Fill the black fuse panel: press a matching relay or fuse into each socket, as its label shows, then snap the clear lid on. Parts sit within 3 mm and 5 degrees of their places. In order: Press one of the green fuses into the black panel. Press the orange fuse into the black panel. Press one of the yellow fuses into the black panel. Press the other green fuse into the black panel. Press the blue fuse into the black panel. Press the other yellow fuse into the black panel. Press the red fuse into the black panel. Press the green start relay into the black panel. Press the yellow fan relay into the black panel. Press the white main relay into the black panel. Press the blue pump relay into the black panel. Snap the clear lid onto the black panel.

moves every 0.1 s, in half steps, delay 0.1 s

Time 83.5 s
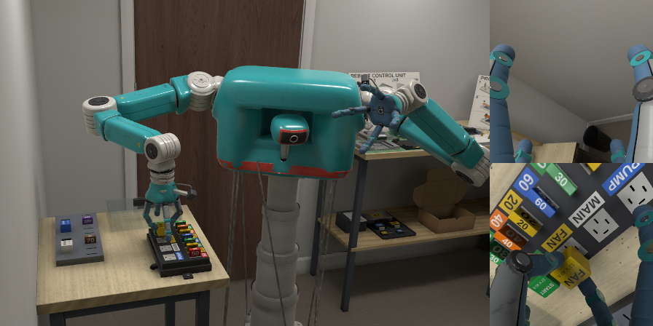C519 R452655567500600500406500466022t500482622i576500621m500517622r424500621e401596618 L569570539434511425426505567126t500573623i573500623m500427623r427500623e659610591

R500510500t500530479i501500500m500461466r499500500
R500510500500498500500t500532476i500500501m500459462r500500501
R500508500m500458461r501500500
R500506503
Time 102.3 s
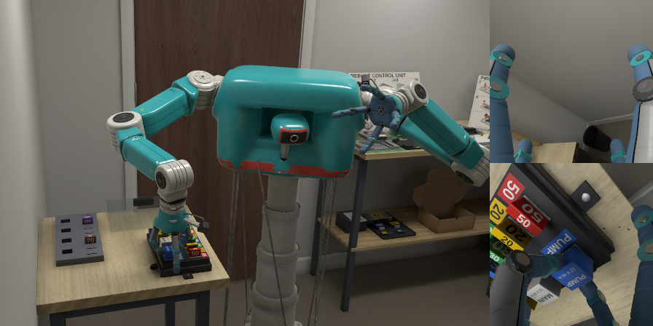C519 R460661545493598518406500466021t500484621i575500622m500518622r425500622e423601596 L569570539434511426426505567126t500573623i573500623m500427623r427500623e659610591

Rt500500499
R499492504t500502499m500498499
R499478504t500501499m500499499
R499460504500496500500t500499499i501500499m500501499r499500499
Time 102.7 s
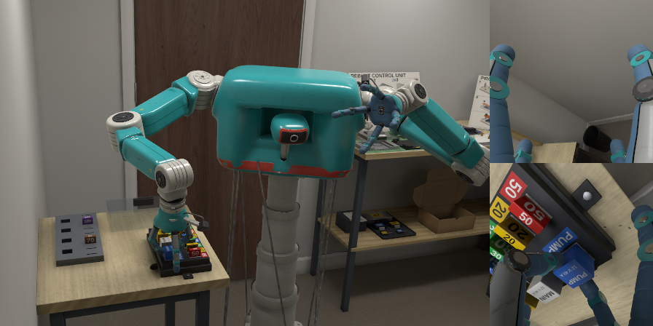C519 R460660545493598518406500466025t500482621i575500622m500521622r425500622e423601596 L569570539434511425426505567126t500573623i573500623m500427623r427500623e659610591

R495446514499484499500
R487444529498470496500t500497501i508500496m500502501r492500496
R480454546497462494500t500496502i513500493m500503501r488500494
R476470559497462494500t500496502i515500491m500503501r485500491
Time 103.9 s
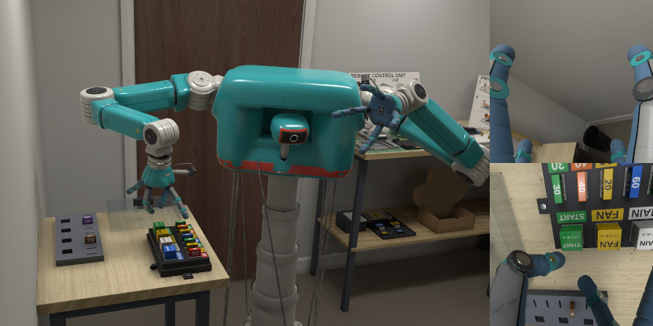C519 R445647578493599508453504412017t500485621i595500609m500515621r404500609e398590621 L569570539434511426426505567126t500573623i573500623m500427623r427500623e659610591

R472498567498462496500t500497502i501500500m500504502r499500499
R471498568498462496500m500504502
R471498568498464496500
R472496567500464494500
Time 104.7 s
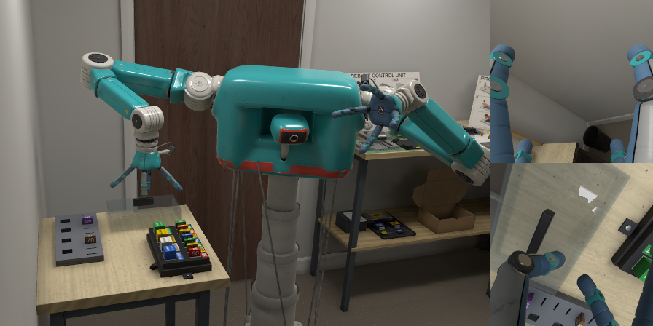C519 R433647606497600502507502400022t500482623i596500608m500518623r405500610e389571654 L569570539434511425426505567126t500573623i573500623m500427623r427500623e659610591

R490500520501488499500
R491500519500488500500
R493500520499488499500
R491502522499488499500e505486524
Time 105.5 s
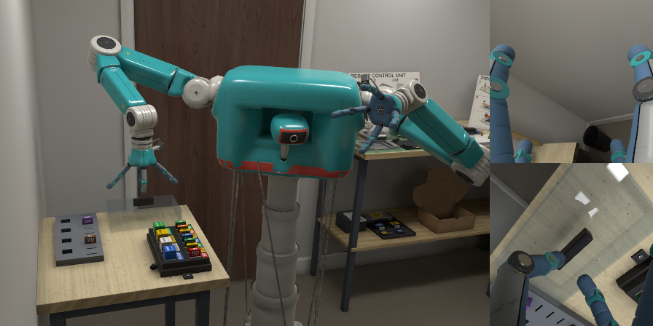C519 R429649615500600500531500405022t500482623i596500608m500518623r405500610e392560666 L569570539434511426426505567126t500573623i573500623m500427623r427500623e659610591

R500500503500498500500e501498499
Re499500501
hold
hold
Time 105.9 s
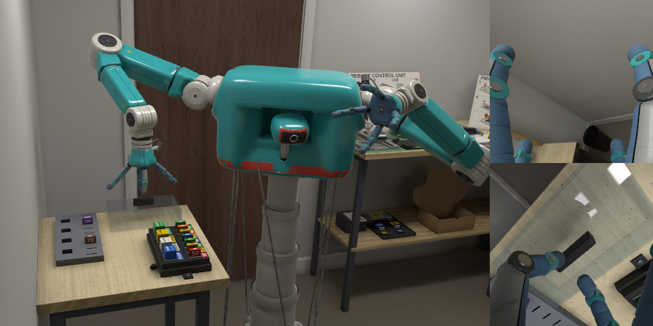C519 R429649615500600500536500407022t500482623i596500608m500518623r405500610e392558666 L569570539434511425425505566126t500573623i573500623m500427623r427500623e659610591

R501510501t500501500
R503522500500502500500
R503530500e484552499
R503528500t500504500m500497500e489546498
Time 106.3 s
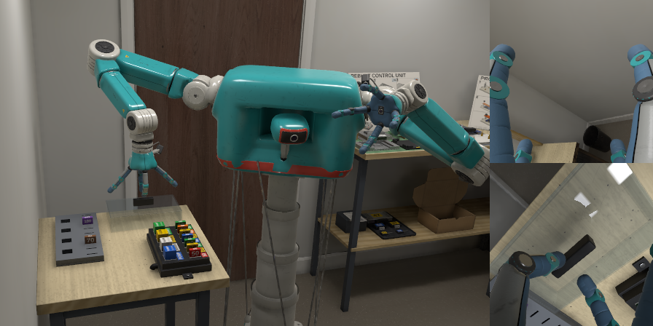C519 R429652615500600500535500406021t500483623i596500608m500518623r405500610e391563666 L569570539434511425426505567126t500573623i573500623m500427623r427500623e659610591

R503522500t500505500m500496500
R500514500t500505500m500496500
R499508501t500505500m500495500
Rt500505500m500495500
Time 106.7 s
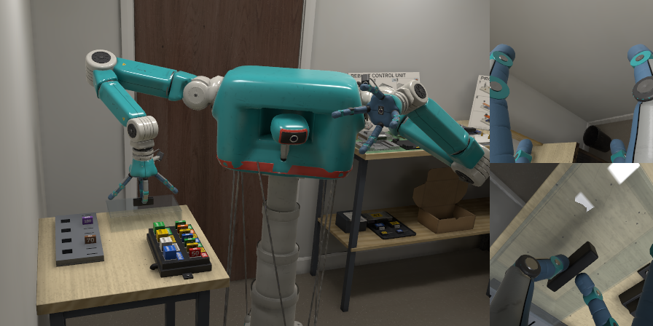C519 R430657615500600500535500406013t500488623i596500608m500514623r405500610e389571665 L569570539434511425426505567126t500573623i573500623m500427623r427500623e659610591

R501500501t500499500m500495500
Rt500504498m500494497r499500499
Rt500514491i496500503m500482488r501500501
Rt500522485i495500504m500472478r503500503
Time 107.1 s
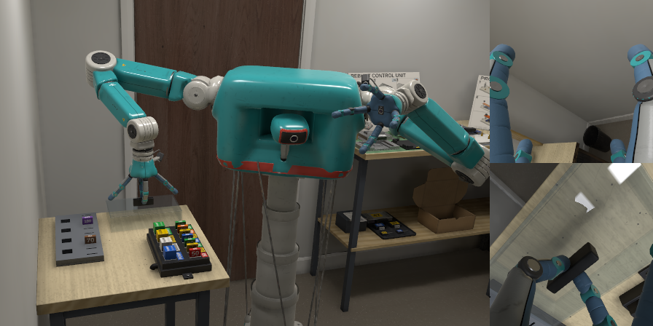C519 R430658615500600500535500406008t500489623i596500608m500511623r405500610e389572666 L569570539434511425426505567126t500573623i573500623m500427623r427500623e659610591

R501496501t500524483i495500504m500470475r506500505
R501488501t500523484i495500504m500470476r507500505
R500478500t500522484i495500504r506500504
R500468500i494500504r505500503
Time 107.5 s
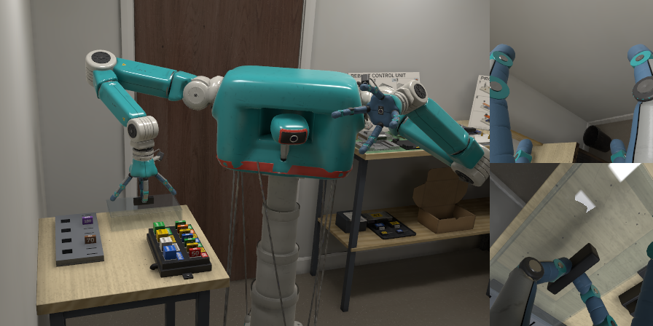C519 R430657615500600500535500406005t500491622i591500613m500510622r410500614e389571666 L569570539434511425426505567126t500573623i573500623m500427623r427500623e659610591

R500458500500504500500i494500504r506500504
R501450499500516500500i494500504r506500503
R504446493500530500500i494500503r506500503
R510448482500538500500i494500503
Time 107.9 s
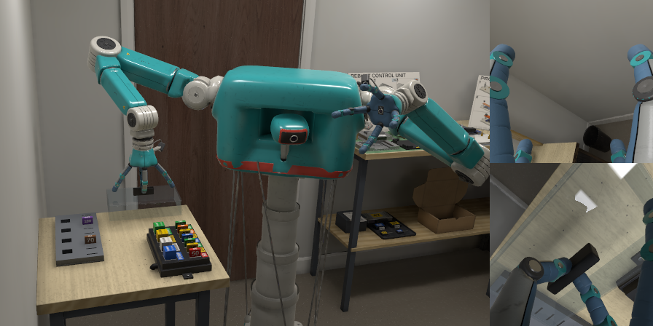C519 R430648615500600500527500404005t500491622i583500618m500510622r419500619e391561666 L569570539434511425426505567126t500573623i573500623m500427623r427500623e659610591

R517456472500538500500i495500503r504500502e484552494
R522470464500538500500i495500502r504500502e468614482
R525480458500538500500
R530486452499536501500
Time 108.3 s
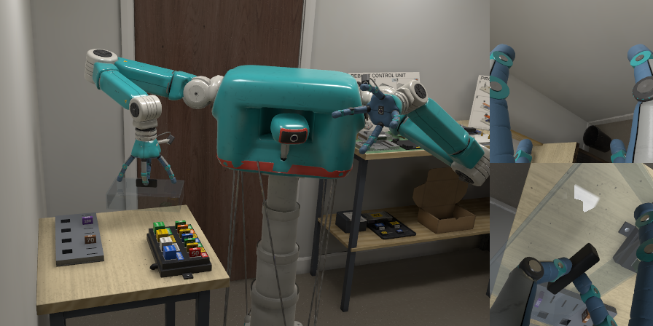C519 R434640608500600500498500400005t500491622i577500621m500510622r423500621e389569664 L569570539434511425426505567126t500573623i573500623m500427623r427500623e659610591

R532492453500536500500
R530496455500538500500e507556433
R530498455499538501500e511544432
R530496455499538501500
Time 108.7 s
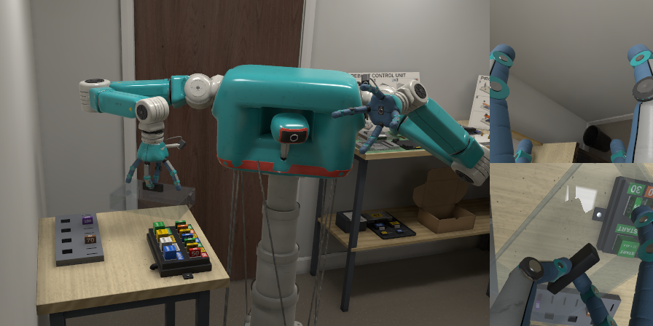C519 R440639599500600500474500403005t500491622i575500622m500510622r424500622e388589650 L569570539434511425425505566126t500573623i573500623m500427623r427500623e659609592

R529496453500538500500
R529496453500538500500
R530498455499538499500e521518444
R530496455497538500500e520500445
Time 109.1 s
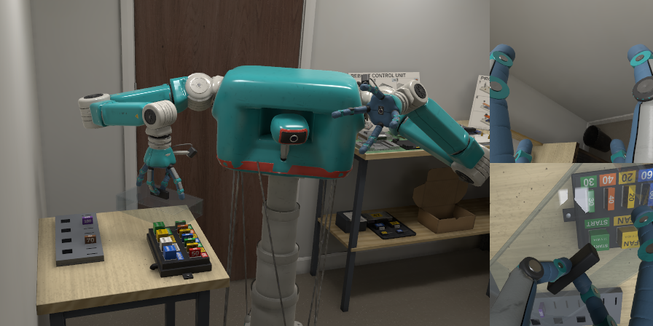C519 R447639588500600500445500417005t500491622i575500622m500510622r424500622e392597636 L569570539434511425425505566126t500573623i573500623m500427623r427500623e659610591

R530496455499536501500e523502445
R530496455500536500500e524496446
R529496453500538500500e524492449
R529498453499538499500
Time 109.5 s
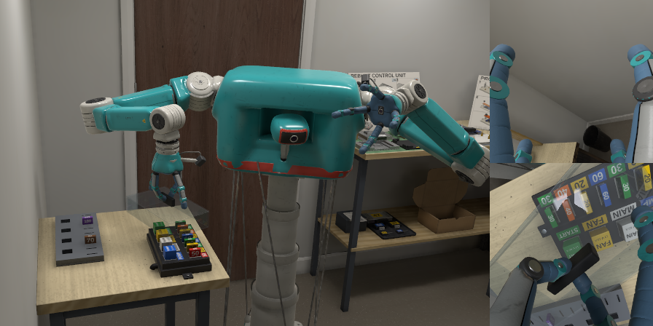C519 R454639577500600500424500435005t500491622i575500622m500510622r424500622e398597624 L569570539434511425425505566126t500573623i573500623m500427623r427500623e659610591

R530500455499538499500
R529504456500538500500
R528512460500534500500e528504463
R519522474499522501500e516492477
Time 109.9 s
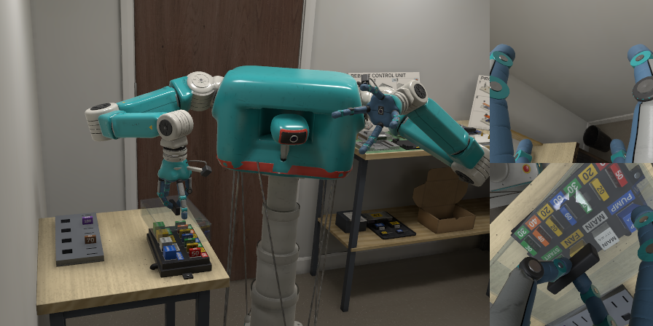C519 R460641567500600501409500459005t500491622i575500622m500510622r424500622e404599613 L569570539434511425425505566126t500573623i573500623m500427623r427500623e659610591

R507528490
R501526499
R501520501
hold
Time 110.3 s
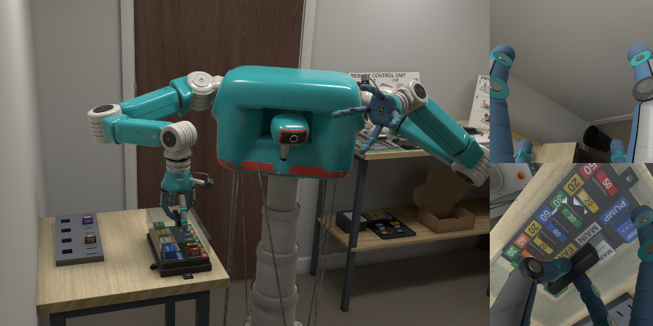C519 R462647564500600500406500465005t500491622i575500622m500510622r424500622e407600610 L569570539434511425426505567126t500573623i573500623m500427623r427500623e659610591

R500500503
hold
hold
R500498500t500525481m500466470
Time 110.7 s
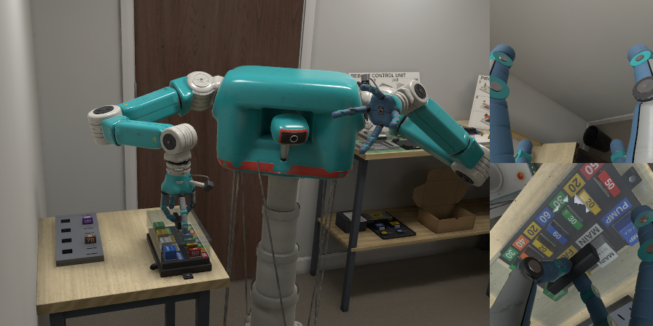C519 R462648564500600500406500465005t500491622i575500622m500510622r424500622e407601611 L569570539434511425426505567126t500573623i573500623m500427623r427500623e659610591

R500502500t500530474m500461459
R500506500t500530473m500460457
R499508501t500530473
R500508503
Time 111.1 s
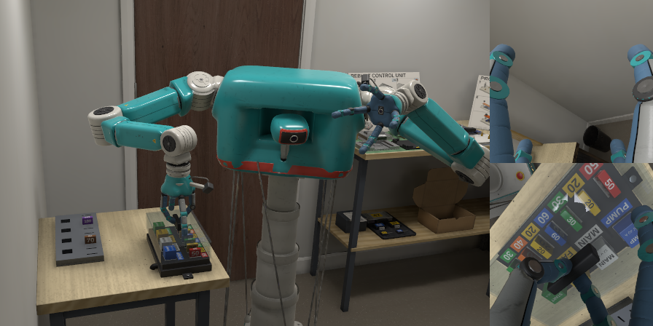C519 R462649564500600500406500465005t500492622i575500622m500510622r424500622e407601611 L569570539434511425426505567126t500573623i573500623m500427623r427500623e659610591

R501508501
R501504501
hold
hold
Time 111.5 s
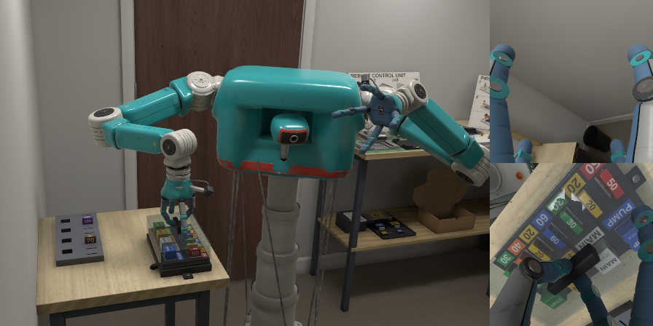C519 R462651564500600500406500465005t500492622i575500622m500510622r424500622e407602611 L569570539434511425426505567126t500573623i573500623m500427623r427500623e659610591

R500502503
R500510503
R500514500
R500512500
R499516501
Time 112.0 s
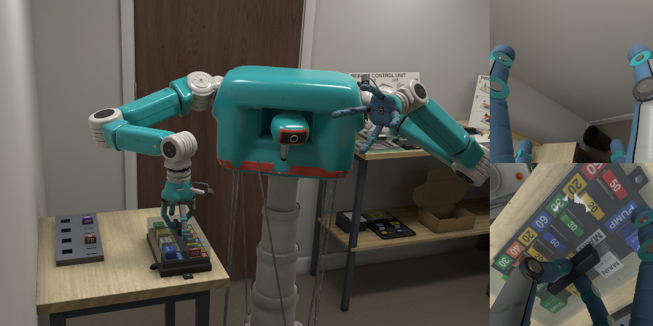C519 R462653564500600500406500465005t500492622i575500622m500510622r424500622e407603611 L569570539434511425426505567126t500573623i573500623m500427623r427500623e659610591

R499522501501500499500
R499522501
hold
hold
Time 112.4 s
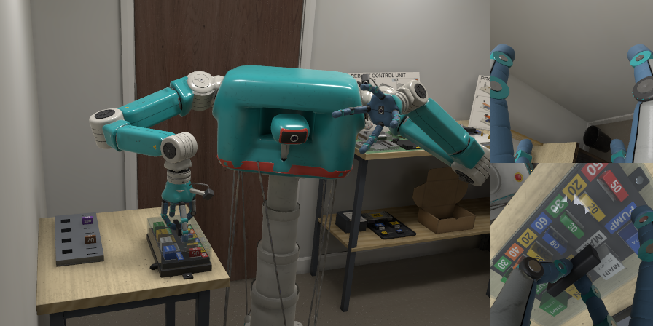C519 R463654564500600499406500465004t500492621i575500622m500510621r424500622e407604611 L570570540434510425426505567126t500573623i573500623m500427623r427500623e659610591

R497508500
R497500500
R497498500
R499496501
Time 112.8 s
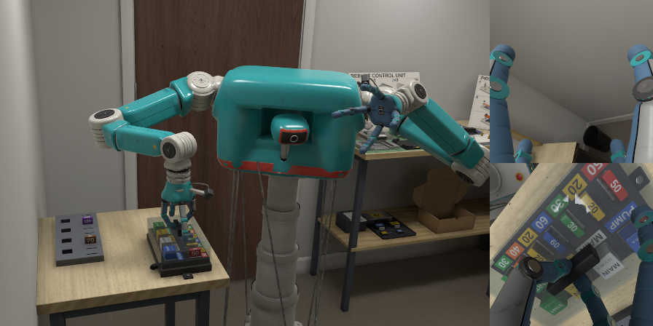C519 R462653564500600500406500465005t500492621i575500622m500510622r424500622e407604611 L569570539434511425426505567126t500573623i573500623m500427623r427500623e659610591

hold
R497496500
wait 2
R499498501t500517488m500475482
Rt500501500m500499500
Rt500499500m500501500
R499494501
R499470501t500500499m500501499
R497440500t500498499i501500499m500502499r499500499
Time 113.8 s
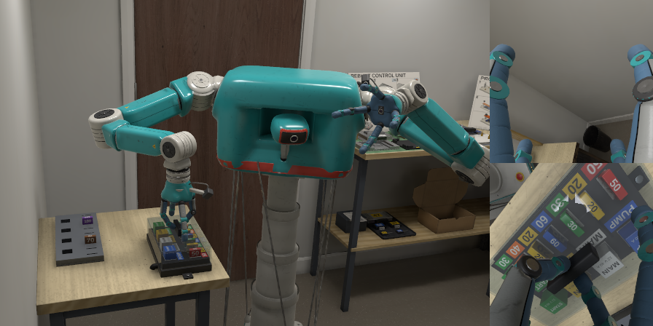C519 R462653564500600500406500465010t500489623i575500622m500512622r424500622e407603611 L569570539434511425426505567126t500573623i573500623m500427623r427500623e659610591

R487418502t500487500i511500494m500512501r489500494
R471414506499502501500t500479501i513500493m500521501
R445426507486506506500t500479501i516500491m500521501r489500493
R424444509474510511500i511500493m500515500r489500492
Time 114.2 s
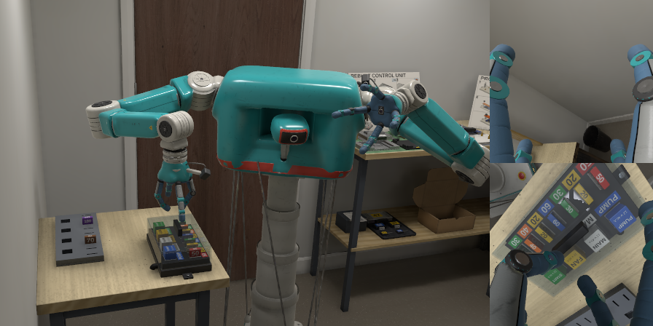C519 R459638564500600499406500466031t500477623i583500617m500521623r417500618e405595612 L569570539434511425426505567126t500573623i573500623m500427623r427500623e659610591

R410462513468512514500t500493500i507500494m500508500
R406474512468512514500i503500497
R404480510468512514500t500499500i503500497r496500497
R404480510468512514500i502500498e467448599
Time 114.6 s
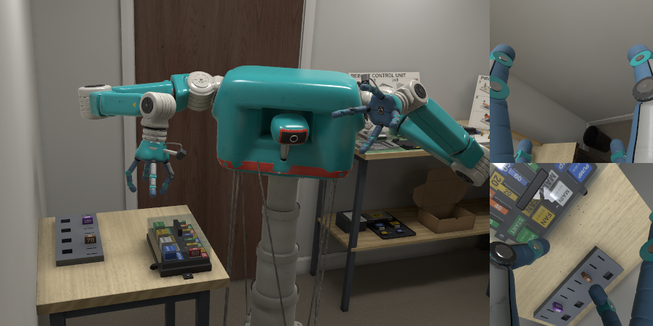C519 R440629566490597478404484475059t500463623i593500612m500536623r407500611e394587628 L569570539434511426426505567126t500573623i573500623m500427623r427500623e659610591

R403480512468512514500
R409480512468512514500i502500498
R423484511468512514500i505500496
R439488507469512513500
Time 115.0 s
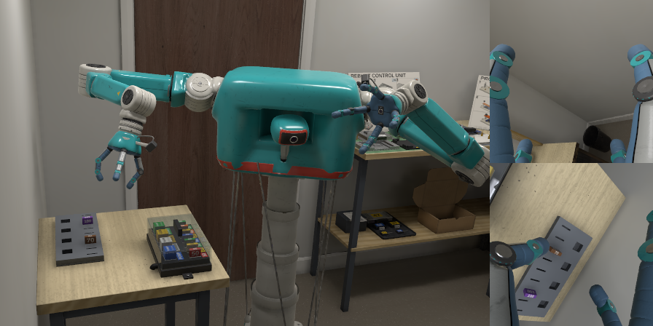C519 R419625567477587457405470490059t500463623i591500613m500536623r404500609e389575649 L569570539434511426426505567126t500573623i573500623m500427623r427500623e659610591

R469492504482508508500
R490494502
hold
R499498501
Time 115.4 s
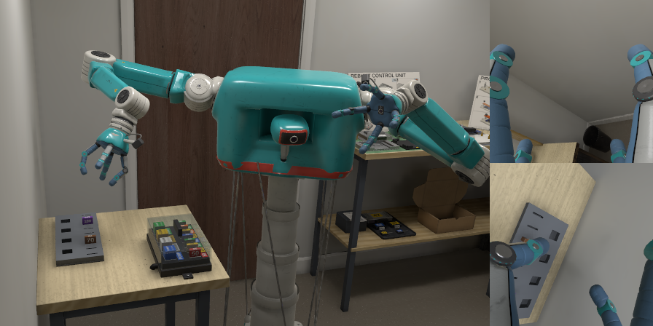C519 R411623568469579447407463500059t500463623i596500609m500536623r404500609e389569657 L569570539434511425426505567126t500573623i573500623m500427623r427500623e659610591

hold
hold
hold
hold
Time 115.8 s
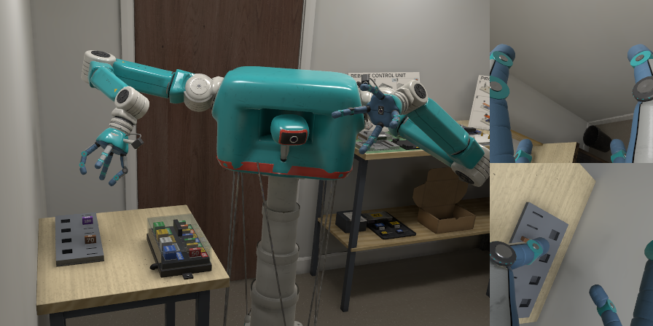C519 R410623568469579447407463500059t500463623i596500609m500536623r404500609e389569657 L569570539434511425426505567126t500573623i573500623m500427623r427500623e659610591

hold
R501498501
hold
hold
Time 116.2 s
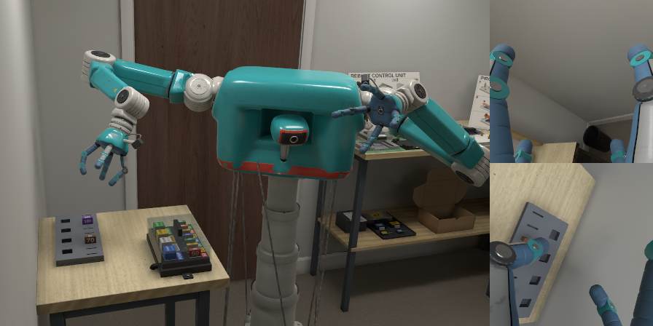C519 R410623568469579447407463500059t500463623i596500609m500536623r404500609e389569657 L569570539434511425426505567126t500573623i573500623m500427623r427500623e659610591

hold
hold
hold
hold
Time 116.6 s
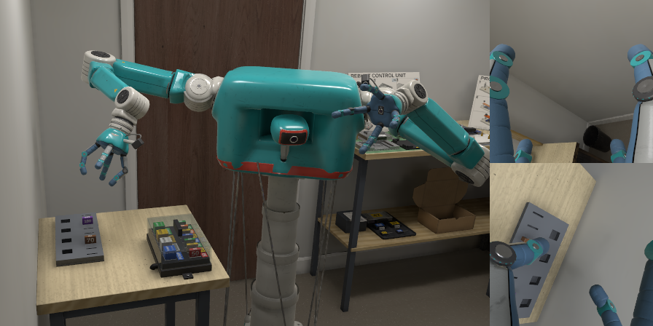C519 R411623568469579447407463500059t500463623i596500609m500536623r404500609e389569657 L569570539434511425426505567126t500573623i573500623m500427623r427500623e659610591

done
